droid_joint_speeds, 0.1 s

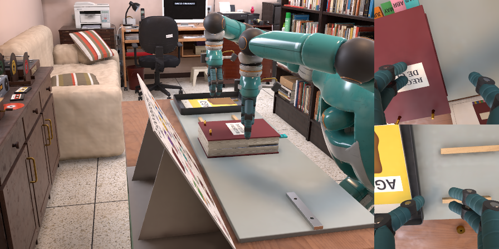R joints 117 88 -65 109 109 -103 -33, 464 -290 119, -1 0 -100, 10 100 0, 35, tips 0 -27 146, 12 26 146, -12 26 147. L joints 138 53 -86 99 -67 88 140, 482 51 104, 0 0 -100, 41 91 0, 91, tips 0 57 146, 12 -51 147, -12 -51 147. Torso joints 359. Base. Camera 932 1011 488, -26 -90 -34, -96 27 0

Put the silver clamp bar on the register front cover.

[-0.05, -0.37, -0.05, -0.43, -0.22, 0.02, -0.11, 0.72, 0.000, 0.000, 0.000, 0.000, 0.000, 0.000, 0.000, 0.000, 0.000, -0.17, 0.47, 0.10, 0.30, -0.10, 0.05, -0.82, 0.42, 0.000, -0.027, -0.004, 0.000, 0.033, -0.044, 0.000, 0.029, -0.044, -0.001, 0.000, 0.000, 0.00]
